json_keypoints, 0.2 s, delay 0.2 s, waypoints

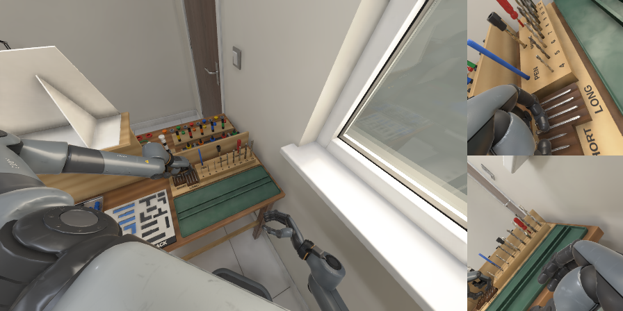R 363 -19 57, -9 98 -17, 99 6 -16, 30, tips 17 23 123, 26 70 125, 6 70 124, -15 70 121. L 455 420 24, -11 17 -98, -88 44 18, 2, tips 17 -33 107, 25 -59 109, 6 -44 70, -13 -41 62. Base. Head 20 48. Camera 124 27 666, 63 23 -74, 34 -94 0
{"right": {"points": [373.6, -136.5, 78.4, 338.6, -20.2, 61.5, 388.1, -17.3, 53.4], "thumb": [17.0, 23.4, 123.5], "index": [25.6, 70.1, 124.6], "middle": [5.6, 70.3, 124.5], "ring": [-14.7, 70.1, 121.2]}, "left": {"points": [468.3, 399.5, 141.1, 445.0, 424.4, 25.6, 464.0, 414.8, 21.7], "thumb": [16.9, -33.4, 107.1], "index": [25.0, -58.7, 108.8], "middle": [5.6, -44.3, 70.2], "ring": [-13.3, -40.9, 62.3]}, "base": [0.0, 0.0, 0.000], "head": [0.352, 0.838]}

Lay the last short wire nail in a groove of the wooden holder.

{"right": {"points": [373.4, -136.3, 79.0, 338.2, -20.1, 61.7, 388.1, -17.3, 53.4], "thumb": [17.1, 23.0, 123.8], "index": [25.6, 69.7, 124.7], "middle": [5.6, 69.9, 124.6], "ring": [-14.8, 71.3, 121.2]}, "left": {"points": [466.3, 387.0, 153.1, 439.6, 413.5, 38.2, 465.2, 400.7, 33.0], "thumb": [16.9, -28.4, 107.1], "index": [25.0, -64.0, 108.8], "middle": [5.6, -44.1, 74.5], "ring": [-13.3, -40.0, 66.5]}, "base": [0.0, 0.1, 0.000], "head": [0.348, 0.837]}
